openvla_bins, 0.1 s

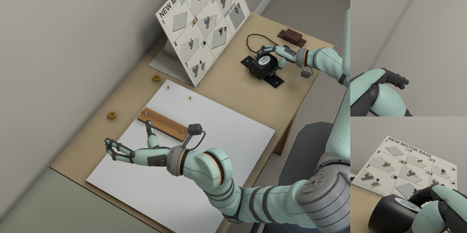R 308 -180 1721, -66 45 60, -59 -80 -4, 61, tips 13 1 105, 18 75 105, 4 75 105. L -101 37 1101, -52 -59 62, 85 -42 32, 81, tips 13 10 103, 18 -89 104, 3 -89 105. Base. Camera 1336, 0 -58 -82

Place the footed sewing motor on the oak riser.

128 127 126 128 128 128 147 128 128 128 128 128 128 128 128 128 128 128 128 128 128 128 255 128 128 128 128 128 128 128 128 128 128 128 128
